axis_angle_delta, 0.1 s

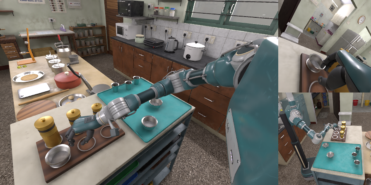R 553 34 82, 30 27 -91, 70 58 41, 22, tips 15 28 124, 24 65 125, 6 65 126, -10 40 65, -21 39 59. Base. Camera 207 234 559, 33 -76 -56, -90 -43 5

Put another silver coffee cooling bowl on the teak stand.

position: -2.2 -4.7 0.2; rotation: -0.04 0.09 -1.00 3.7; gripper: 2.2; thumb: 0.0 0.0 0.0; index: 0.0 0.0 0.0; middle: 0.0 0.0 0.0; ring: 0.0 0.0 0.1; little: 0.1 0.1 0.0
